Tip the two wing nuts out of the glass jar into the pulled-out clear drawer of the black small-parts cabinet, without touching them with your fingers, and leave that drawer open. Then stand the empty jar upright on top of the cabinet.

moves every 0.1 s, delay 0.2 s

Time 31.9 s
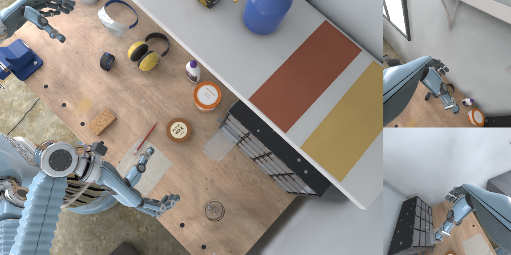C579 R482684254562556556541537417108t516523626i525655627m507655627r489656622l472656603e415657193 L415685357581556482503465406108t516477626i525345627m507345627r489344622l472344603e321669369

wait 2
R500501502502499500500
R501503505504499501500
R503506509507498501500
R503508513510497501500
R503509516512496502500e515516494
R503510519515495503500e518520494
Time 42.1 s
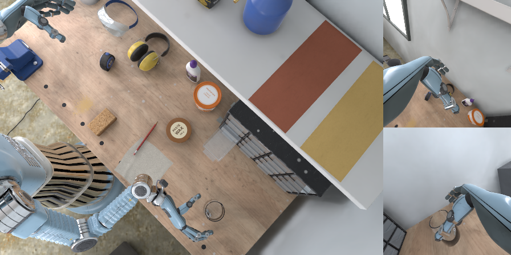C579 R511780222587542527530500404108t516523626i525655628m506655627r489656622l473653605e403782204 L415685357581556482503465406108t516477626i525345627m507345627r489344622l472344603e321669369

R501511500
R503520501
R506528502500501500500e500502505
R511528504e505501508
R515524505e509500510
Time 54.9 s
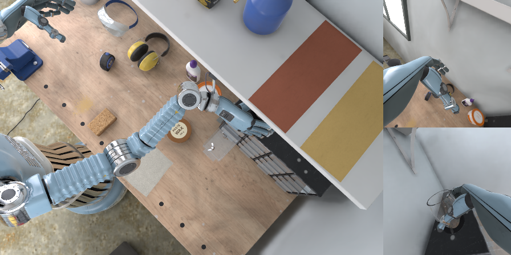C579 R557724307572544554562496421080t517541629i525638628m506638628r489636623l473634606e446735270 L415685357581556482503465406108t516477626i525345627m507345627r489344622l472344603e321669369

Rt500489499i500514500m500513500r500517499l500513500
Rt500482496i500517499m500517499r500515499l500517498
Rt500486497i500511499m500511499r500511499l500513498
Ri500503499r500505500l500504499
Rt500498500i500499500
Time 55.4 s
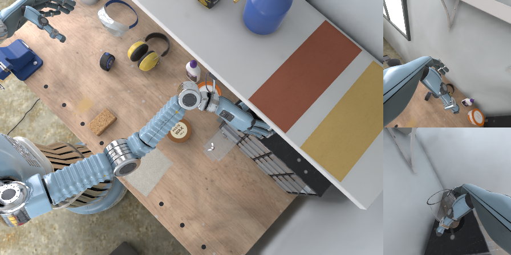C579 R557724308572544554562496421108t516525626i525656627m506655627r488653622l472654604e446735270 L415685358581556482503465406108t516477626i525345627m507345627r489344622l472344603e321669369

Rl500502499
Rl500501500
Rl500501500
R498498498l500501500
R494496495
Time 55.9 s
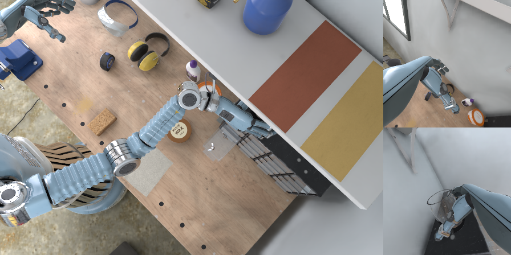C579 R557724308572544554562496422108t516523626i525655627m506655627r488656622l473655604e446735270 L415685358581556482503465406108t516477626i525345627m507345627r489344622l472344603e321669369

R488493490
R480488485
R473483479
R467480474e498521480
R467480474e499517481
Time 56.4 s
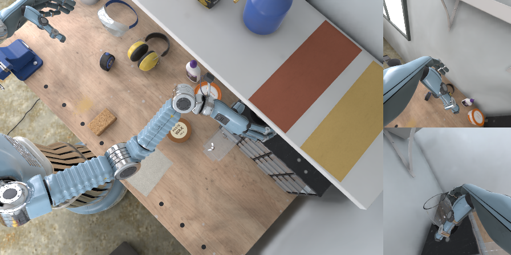C579 R550720302572544554562496422108t516523626i525655627m506655627r488656622l473655604e445743265 L415685358581556482503465406108t516477626i525345627m507345627r489344622l472344603e321669369

R470482477e499512486
R477486482
R485491489
R492495494
hold
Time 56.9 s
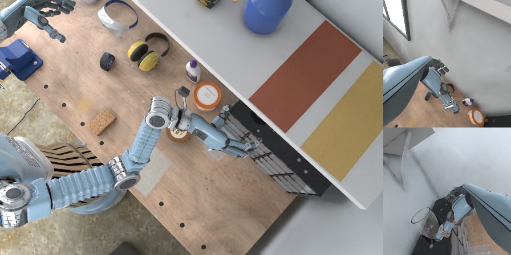C579 R535711290572544554562496422108t516523626i525655627m506655627r488656622l473655604e444749257 L415685357581556482503465406108t516477626i525345627m507345627r489344622l472344603e321669369

hold
hold
hold
hold
hold
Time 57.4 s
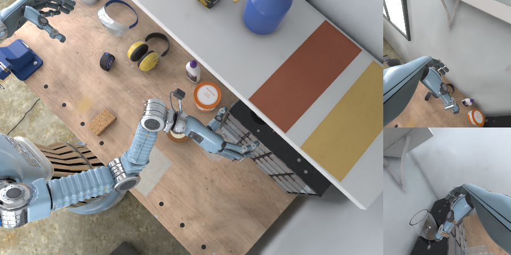C579 R534710289572544554562496422108t516523626i525655627m506655627r488656622l473655604e444749257 L415685358581556482503465406108t516477626i525345627m507345627r489344622l472344603e321669369

hold
hold
hold
hold
hold
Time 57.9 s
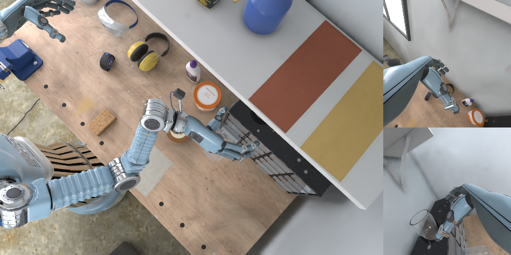C579 R534710289572544554562496422108t516523626i525655627m506655627r488656622l473655604e444749257 L415685358581556482503465406108t516477626i525345627m507345627r489344622l472344603e321669369

done
